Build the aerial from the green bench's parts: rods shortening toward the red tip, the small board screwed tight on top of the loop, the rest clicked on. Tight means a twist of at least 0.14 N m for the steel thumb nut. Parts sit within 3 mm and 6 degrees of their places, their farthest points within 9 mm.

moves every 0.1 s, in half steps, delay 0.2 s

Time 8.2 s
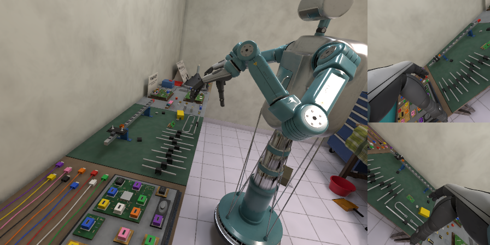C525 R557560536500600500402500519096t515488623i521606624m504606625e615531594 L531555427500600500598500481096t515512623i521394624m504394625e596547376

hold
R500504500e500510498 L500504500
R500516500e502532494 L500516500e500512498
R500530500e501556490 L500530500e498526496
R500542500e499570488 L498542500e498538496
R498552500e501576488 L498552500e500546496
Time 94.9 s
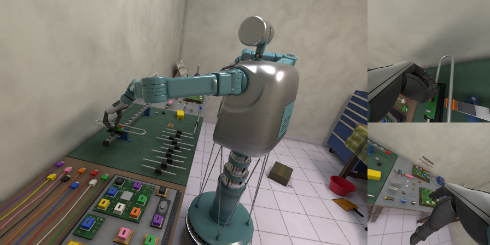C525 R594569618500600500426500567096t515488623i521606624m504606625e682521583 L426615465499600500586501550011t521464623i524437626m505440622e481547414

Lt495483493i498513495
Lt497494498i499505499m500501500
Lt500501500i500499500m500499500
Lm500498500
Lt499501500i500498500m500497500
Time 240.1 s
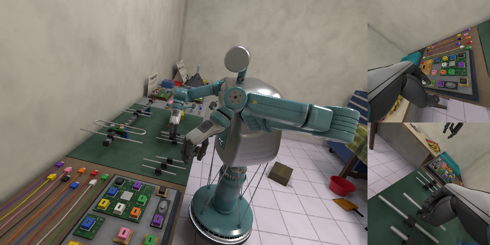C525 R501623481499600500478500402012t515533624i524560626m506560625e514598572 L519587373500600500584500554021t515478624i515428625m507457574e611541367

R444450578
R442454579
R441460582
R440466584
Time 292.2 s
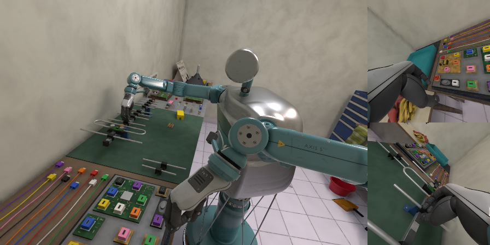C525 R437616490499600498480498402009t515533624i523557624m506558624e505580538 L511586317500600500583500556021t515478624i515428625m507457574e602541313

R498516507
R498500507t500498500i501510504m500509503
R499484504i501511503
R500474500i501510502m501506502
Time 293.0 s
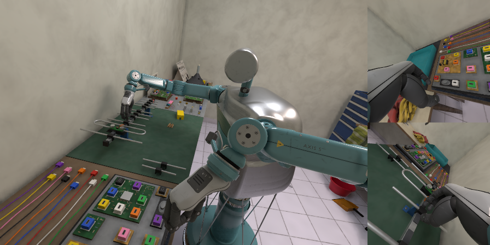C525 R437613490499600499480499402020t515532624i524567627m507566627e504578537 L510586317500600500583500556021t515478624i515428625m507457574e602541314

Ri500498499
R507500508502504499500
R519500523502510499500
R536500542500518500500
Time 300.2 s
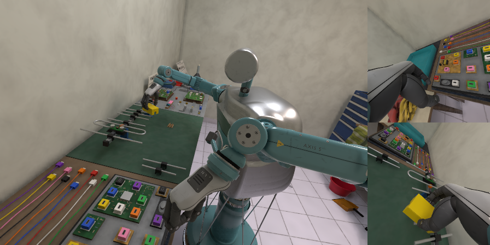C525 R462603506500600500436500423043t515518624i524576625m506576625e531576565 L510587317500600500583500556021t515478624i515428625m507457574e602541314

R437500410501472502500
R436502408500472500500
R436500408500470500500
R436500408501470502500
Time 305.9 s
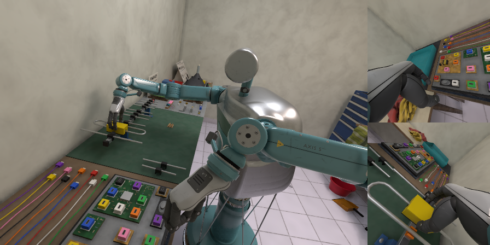C525 R431613463501600501480501402052t514512625i524580626m507580626e496578516 L510587317500600500583500556021t515478624i515428625m507457574e602541313

hold
R502490499t500506500i499495500m500493500
R505470496t500512500i499489500m500487500
R518454485t500512500i500489500m500487500
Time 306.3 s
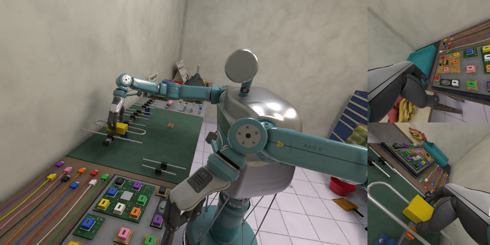C525 R432613463501600501480501402057t515511625i524583626m507583626e496578516 L510587317500600500583500556021t515478624i515428625m507457574e602541313

R542452468t500510500i500494500m500494500
R564460452t500503500i500494500m500496500
R579476441499502498500i500498499m500498499e507504525
R587500434t501506499i500494499m499495499
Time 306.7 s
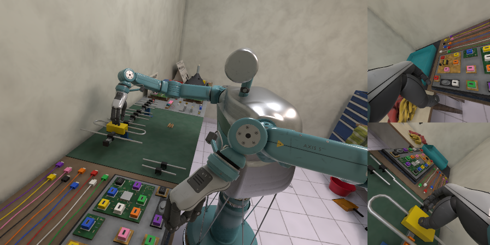C525 R439604457500600502480502402031t515524625i524571626m507569626e496576519 L510587317500600500583500556021t515478624i515428625m507457574e602541313

R587524434500502500500t500502500i500498500m500499500
R584542437498502501500t500501500m500501500
R582548437i500501500
R582552437497502499500m500501500
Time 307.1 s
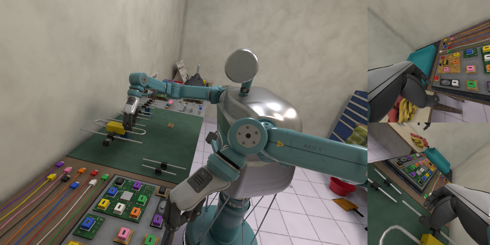C525 R455606445500600502478502402025t515527624i524567625m506567625e497579522 L510587317500600500583500556021t515478624i515428625m507457574e602541313

R582552437
R582552437500502500500
R580552438500502500500
R579552441500502500500
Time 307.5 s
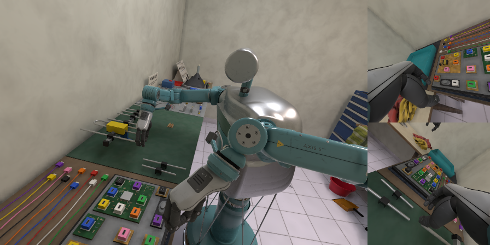C525 R474618431500600501476501403027t515526625i524568625m507568625e499588520 L510586317500600500583500556021t515478624i515428625m507457574e602541313

R574550445500502500500e501528466
R557544457
R533540474
R515532488
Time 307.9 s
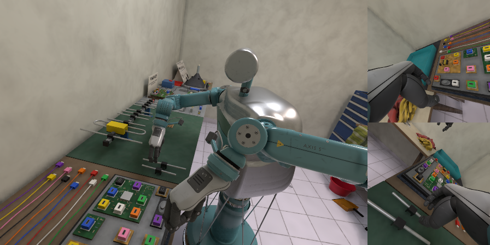C525 R489628419500600501475501403027t515526625i524568625m507568625e499594513 L510587317500600500583500556021t515478624i515428625m507457574e602541313

hold
hold
hold
hold
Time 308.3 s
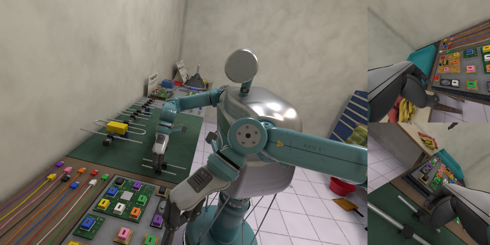C525 R491632418500600501475501403027t515526625i524568625m507568625e500597512 L510587317500600500583500556021t515478624i515428625m507457574e602541314

hold
R500514500498502501500
R498526501
R499532503498502501500
R500526500
R500516500
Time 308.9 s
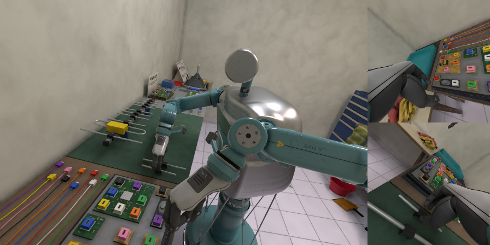C525 R490635418500600500474500403027t515526625i524568625m507568625e501599513 L510587317500600500583500556021t515478624i515428625m507457574e602541313

R500506500
hold
Rt500503500i500498500m500497500
Rt500506500i500495500m500495500
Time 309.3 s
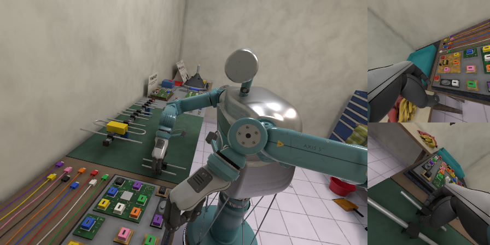C525 R490638418500600500474500404027t515526625i524568625m507568625e502601513 L510587317500600500583500556021t515478624i515428625m507457574e602541313

Rm500495500
Rt500505500i500495500m500495500
Rt500505500i500495500m500495500
Rt499500500i500495500m500499500
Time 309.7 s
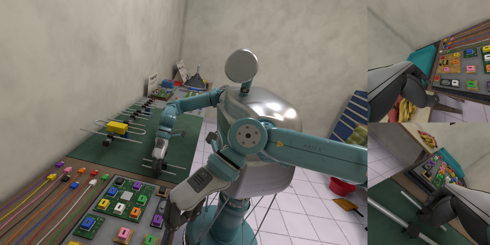C525 R491638418500600500474500403018t515530625i524564625m507564625e502601513 L510587317500600500583500556021t515478624i515428625m507457574e602541314

Rt500506498i499498499m500498499
Rt501515495i499495498m499494497
Rt503524491i498492496m499490495
Rt503523491i498490496m499489495
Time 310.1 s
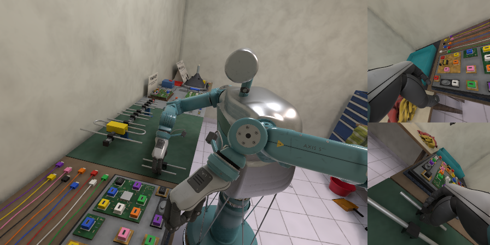C525 R490638418499600500474500403015t515532625i524561625m507562626e502601513 L510587317500600500583500556021t515478624i515428625m507457574e602541314

R500496500i498489496
R499480504t502522492
R497458510i499488496m500489495
R490432527
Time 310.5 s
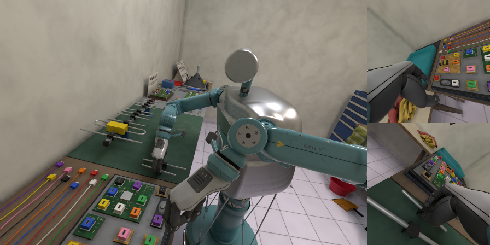C525 R491638418500600500474500403012t515534624i523561625m506561625e501600513 L510587317500600500583500556021t515478624i515428625m507457574e602541314

R484416544
R480406558
R479408562
R476416572501498497500
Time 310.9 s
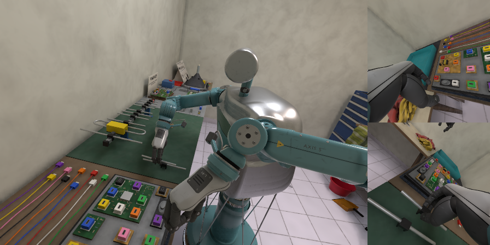C525 R488623425499600499474499404012t515534624i524561625m507561625e500592520 L510587317500600500583500556021t515478624i515428625m507457574e602541313

R471428582e514454563
R467446594
R463462602500500500500
R464482608500498500500
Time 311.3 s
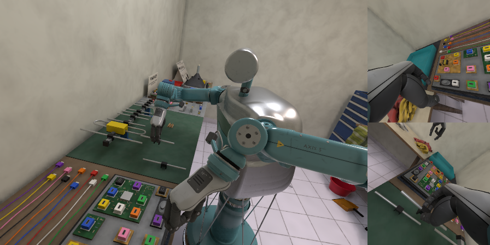C525 R483607441500600500475500403012t515534624i524561625m507561625e502583532 L510586317500600500583500556021t515478624i515428625m507457574e602541313

R462494609
R462500609
R462502609
R462502611502498499500
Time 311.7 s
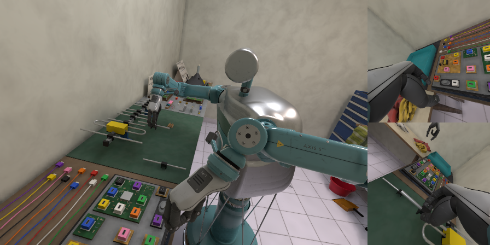C525 R475603463500600499476499403012t515534624i524561625m507561625e511582547 L510587317500600500583500556021t515478624i515428625m507457574e602541313

R462500611
R462500611e536488536
R464500608e530486530
R464500608501498502500
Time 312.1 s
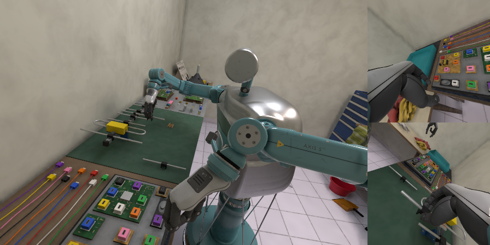C525 R468603483500600499476499403012t515534624i524561625m507561625e518581554 L510587317500600500583500556021t515478624i515428625m507457574e602541313

R462500609
R462502611
R464506608502498499500
R464514608
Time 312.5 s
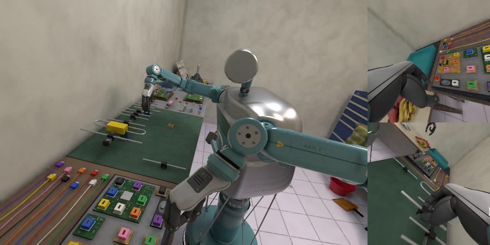C525 R460603506500600499477499403012t515534624i524561625m507561625e523579559 L510587317500600500583500556021t515478624i515428625m507457574e602541314

R462524604
R464532597
R470536585
R479538556
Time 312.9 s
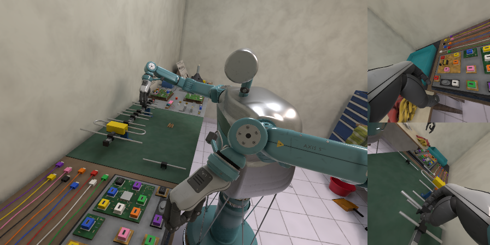C525 R453606528500600499478499402012t515534624i524561625m507561625e522578558 L510586317500600500583500556021t515478624i515428625m507457574e602541314

R489536529
R495524510
hold
hold
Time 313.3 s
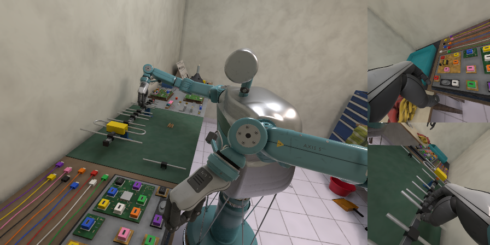C525 R448614541500600499478499402012t515534624i524561625m507561625e518579554 L510587317500600500583500556021t515478624i515428625m507457574e602541314

hold
hold
R497502499501498502500
R495506498499498503500t503522492
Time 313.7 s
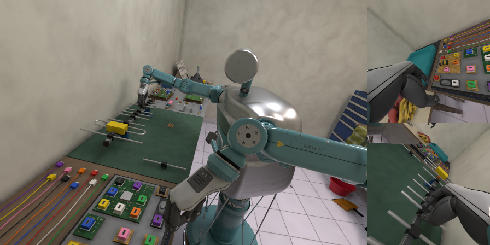C525 R448614541500600500478500402012t515534624i524561625m507561625e518579554 L510587317500600500583500556021t515478624i515428625m507457574e602541314

R494512496499498503500
R497516497
R497518499499500503500e503502503
R500520500
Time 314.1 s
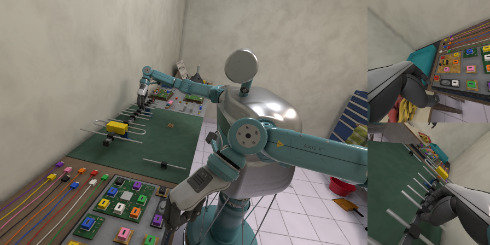C525 R447616541498600499479499402012t516534624i524561625m507561625e518579554 L510587317500600500583500556021t515478624i515428625m507457574e602541314

R501514502500500500500
R500506500t502517494i498492497m499491496
Rt501506498i499497499m500497499
Rt500499500i500501500m500501500
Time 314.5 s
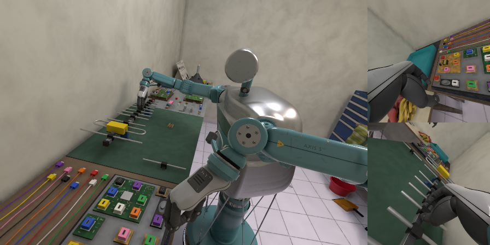C525 R447619541498600499479498402012t516534624i524561625m507561625e518580554 L510586317500600500583500556021t515478624i515428625m507457574e602541314

Rt500499500m500501500
Rt500498500i500502500m500502500
Rt500497500i500502500m500502500
Rt500497500i500503500m500503500
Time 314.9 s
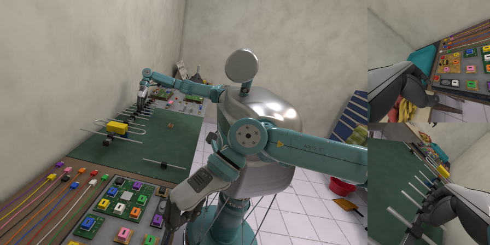C525 R447619541498600499479499402016t516532624i524563625m507563625e518580554 L510587317500600500583500556021t515478624i515428625m507457574e602541313

Rt500496500i500501500
R500500500m500502500
R500484500m500502500
R500468500t500500501i500498500m499498500
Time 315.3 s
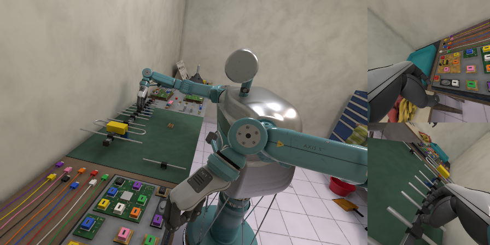C525 R447619541498600499479499402021t516529624i524565625m507565625e518580554 L510587317500600500583500556021t515478624i515428625m507457574e602541314

R502472506t500503500i500496500m499495500
R505488513502498499500t500504500i500496500
R503502516503498497500t500501500i499500500m500501500
R503506514t500506499i499498499m500498499
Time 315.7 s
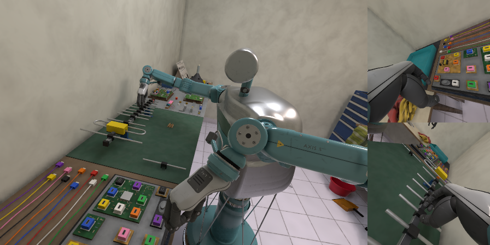C525 R448614542498600499480499402016t516530624i524562625m506562625e518578554 L510587317500600500583500556021t515478624i515428625m507457574e602541313

R503514508t499501500i500499500m500499500
R501524504t500503500m500498500
R500530500t501510497i500495499m500495498
R499536503t502520493i499491497m500491496
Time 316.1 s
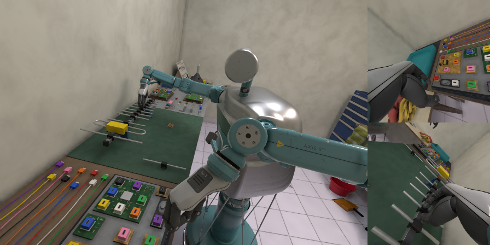C525 R448616544499600500480500402012t515533624i523560625m506561625e517578554 L510586317500600500583500556021t515478624i515428625m507457574e602541314

R499536504
R499530509t501508497i499496500m500496499
R500514511t499488505i501507504m500507504
R500498511t499486504i501511504m500509503
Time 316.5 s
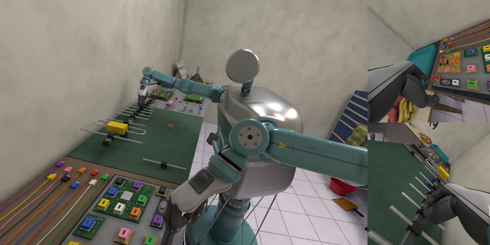C525 R448617542498600499481498402000t516546620i523554622m506553622e517579554 L511587317500600500583500556021t515478624i515428625m507457574e602541313

R501484508i501511503m500508502
R501472502i501509502
R499474498i500502500
Rt500499500i500497499
